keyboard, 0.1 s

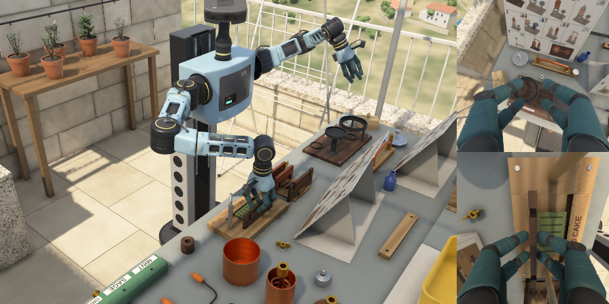R 128 929 1169, 0 100 1, -77 -1 63, 11, tips 19 -14 130, 19 14 130, -19 14 130, -19 -13 130. L 542 685 1720, 53 83 -16, -35 5 -93, 28, tips 19 22 131, 19 -22 131, -19 -22 131, -19 22 131. Base. Camera 1008, 1 53 85, 100 -3 0

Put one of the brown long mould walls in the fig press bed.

R> z5 thumb 0 -1 1 index 0 1 1 middle 0 0 1 ring 0 -1 1
